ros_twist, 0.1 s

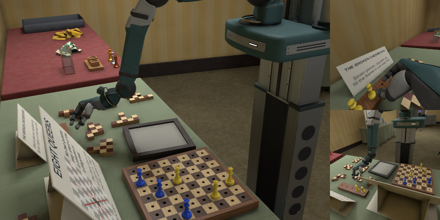R 685 -227 96, 70 28 -66, 37 -93 0, 13, tips 15 27 124, 16 67 125, 7 44 74. Base. Camera 772 936 686, -32 -84 -44, -93 38 -3

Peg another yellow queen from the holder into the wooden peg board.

twist: {linear: {x: 0.103, y: 0.041, z: -0.051}, angular: {x: 0.00, y: -0.01, z: 0.12}}
gripper: {position: 0.012}
thumb: {thumb_x: 0.000, thumb_y: 0.000, thumb_z: 0.000}
index: {index_x: 0.000, index_y: 0.000, index_z: 0.000}
middle: {middle_x: 0.000, middle_y: 0.000, middle_z: 0.000}
cmd_vel: {linear: {x: 0.000, y: 0.000}, angular: {z: 0.00}}
